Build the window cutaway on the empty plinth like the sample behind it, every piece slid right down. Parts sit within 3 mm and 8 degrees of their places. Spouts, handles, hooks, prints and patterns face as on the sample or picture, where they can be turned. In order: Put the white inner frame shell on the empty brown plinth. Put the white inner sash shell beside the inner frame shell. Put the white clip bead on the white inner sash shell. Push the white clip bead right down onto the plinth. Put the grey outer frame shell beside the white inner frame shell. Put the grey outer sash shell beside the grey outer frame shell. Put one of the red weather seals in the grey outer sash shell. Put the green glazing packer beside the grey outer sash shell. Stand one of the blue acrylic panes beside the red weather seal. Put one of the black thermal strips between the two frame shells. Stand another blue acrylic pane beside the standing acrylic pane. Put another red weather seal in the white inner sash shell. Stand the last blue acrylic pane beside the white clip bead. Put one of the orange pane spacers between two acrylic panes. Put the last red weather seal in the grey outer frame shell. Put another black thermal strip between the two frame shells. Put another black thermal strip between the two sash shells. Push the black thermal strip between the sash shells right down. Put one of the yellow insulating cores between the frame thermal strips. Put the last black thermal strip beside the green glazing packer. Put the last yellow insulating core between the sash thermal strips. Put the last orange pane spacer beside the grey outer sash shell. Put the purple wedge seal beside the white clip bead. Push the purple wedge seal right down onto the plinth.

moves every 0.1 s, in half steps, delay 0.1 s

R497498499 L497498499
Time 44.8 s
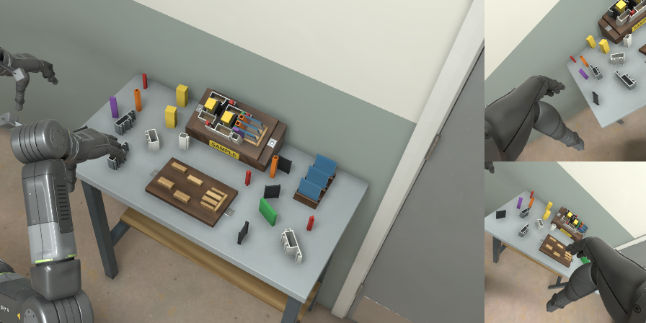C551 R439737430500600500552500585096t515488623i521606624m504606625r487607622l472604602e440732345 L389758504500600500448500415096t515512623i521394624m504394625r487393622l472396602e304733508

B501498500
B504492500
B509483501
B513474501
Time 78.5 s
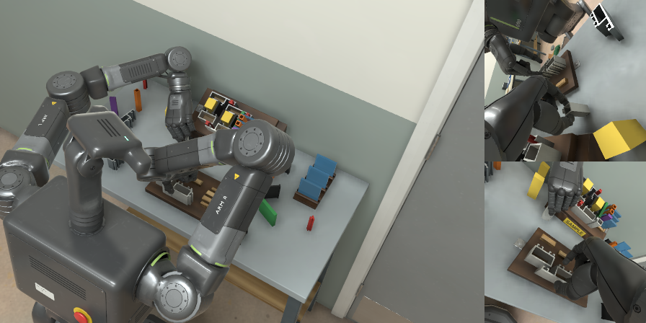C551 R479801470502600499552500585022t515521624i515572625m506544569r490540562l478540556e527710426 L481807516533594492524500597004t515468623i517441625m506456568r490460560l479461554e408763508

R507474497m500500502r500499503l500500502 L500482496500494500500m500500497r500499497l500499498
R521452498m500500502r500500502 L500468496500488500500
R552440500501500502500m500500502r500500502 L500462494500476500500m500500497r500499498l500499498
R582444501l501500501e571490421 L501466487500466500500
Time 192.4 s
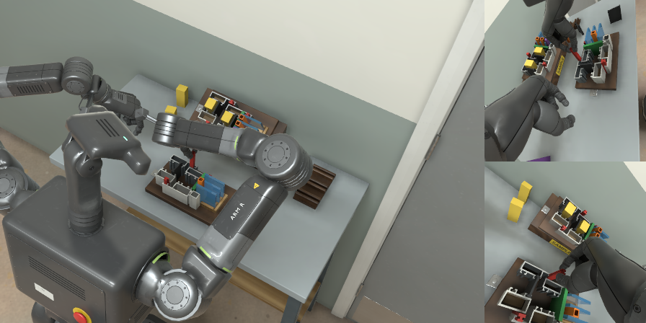C551 R489790487502600501555498584000t517536624i518555625m506545563r490542556l478542551e538719424 L445787500500600500401500486009t515471624i515436625m507456574r490460566l479461560e345750492

R500500496501494497500
R502502495502490495500
R502508495502492495500
R500510496e494496502
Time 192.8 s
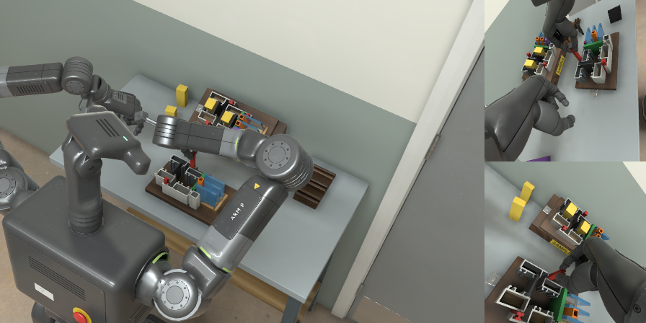C551 R489791487504600502551496586000t517536624i518555625m506545563r490542556l478542551e539719424 L445787500500600500401500486009t515471624i515436625m507456574r490460566l479461560e345750492

R500508496e493496503
R501502497e498498501
hold
hold
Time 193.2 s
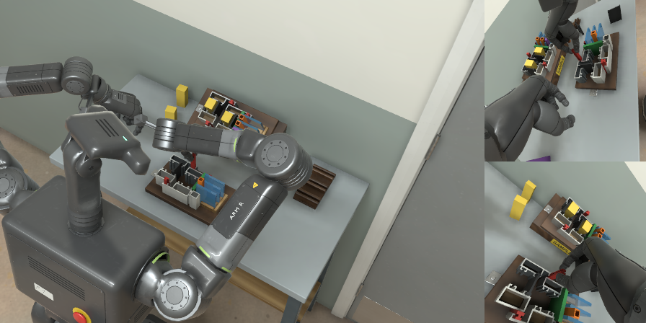C551 R489792487505600502551496586000t517536624i518555625m506545563r490542556l478542551e538718424 L445787500500600500401500486009t515471624i515436625m507456574r490460566l479461560e345750491

hold
R501502497498500501500 L501498497
R501506497499500503500
R501512497499500503500
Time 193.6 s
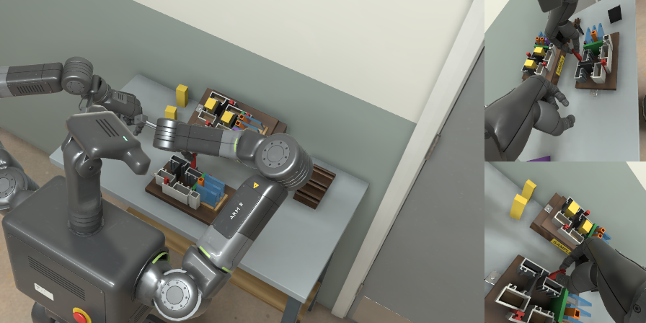C551 R489792487504600501551497586000t517536624i518555625m506545563r490542556l478542551e539719425 L445787500500600500401500486009t515471624i515436625m507456574r490460566l479461560e345750492

R501518497
R501516497
hold
hold
